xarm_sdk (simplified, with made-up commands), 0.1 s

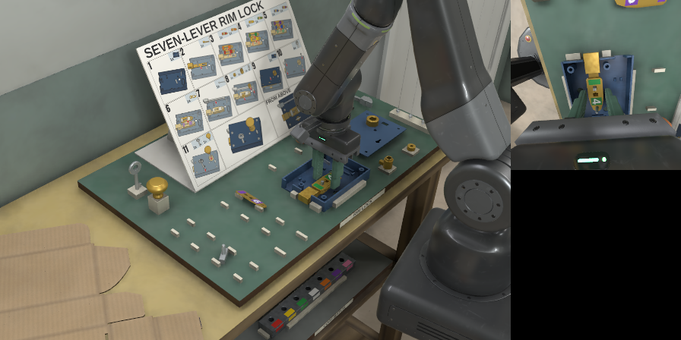R 381 -103 865, -1 0 -100, 98 -20 -1, 34. Base. Camera -36 885 1694, 40 -68 -61, -85 -52 2
arm.set_servo_cartesian([380.9, -102.6, 864.7, -179.4, 0.4, 78.2])
arm.set_gripper_position(263)
base.move(0.0, 0.0, 0.0)

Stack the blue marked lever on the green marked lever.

arm.set_servo_cartesian([381.0, -103.5, 869.7, -179.5, 0.3, 78.3])
base.move(0.0, -0.1, 0.0)
